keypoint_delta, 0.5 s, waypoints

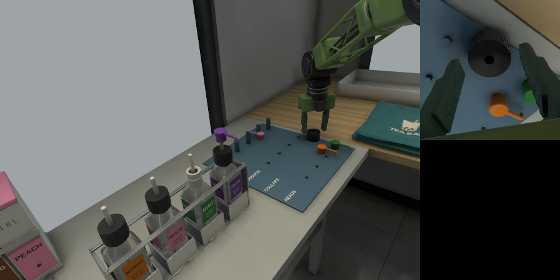R 328 462 810, 0 100 -1, 100 0 5, 62. Base. Camera 500, -6 49 87, 99 13 0

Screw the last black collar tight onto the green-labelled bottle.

R500524499500499502500500502 B500500500
